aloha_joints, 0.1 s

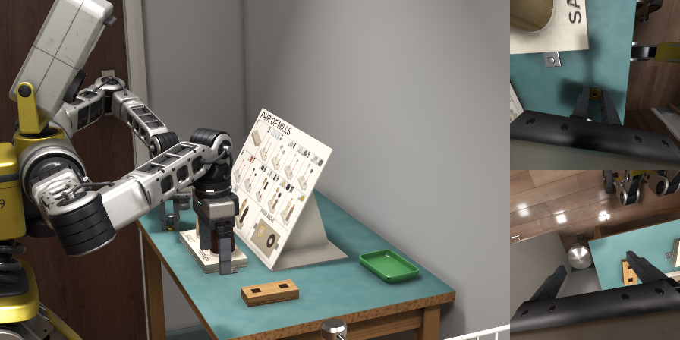R joints 21 99 -3 123 107 -100 33, 301 -379 164, 0 0 -100, 0 100 0, 110. L joints 101 48 -112 125 -92 74 -29, 345 166 14, 0 0 -100, -96 27 0, 20. Torso joints 316. Base. Camera -79 -1690 773, 32 90 -31, 94 -34 -2
[1.762, 0.832, -1.963, 2.189, -1.611, 1.295, -0.502, 0.19, 0.359, 1.721, -0.057, 2.151, 1.860, -1.743, 0.573, 1.00, 0.316, 0.000, 0.000, 0.000]

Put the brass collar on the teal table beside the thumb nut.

[1.761, 0.828, -1.963, 2.185, -1.608, 1.293, -0.502, 0.09, 0.358, 1.722, -0.056, 2.150, 1.860, -1.744, 0.572, 1.00, 0.316, 0.000, 0.000, 0.000]
